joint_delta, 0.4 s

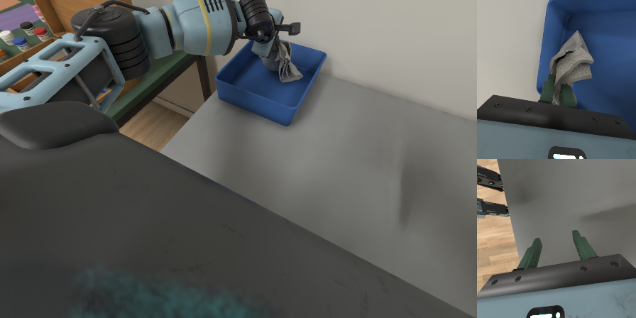R joints 117 89 -90 123 111 -77 -59, 369 -351 162, 0 42 -91, 100 1 1, 60. L joints 110 30 -90 64 -125 45 136, 791 229 157, 76 -6 -65, -65 2 -76, 12. Torso joints 415. Base. Head 29 60. Camera 168 32 504, 44 24 -87, 48 -88 0

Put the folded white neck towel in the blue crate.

L494515499530517528498494 B500500500 E499500
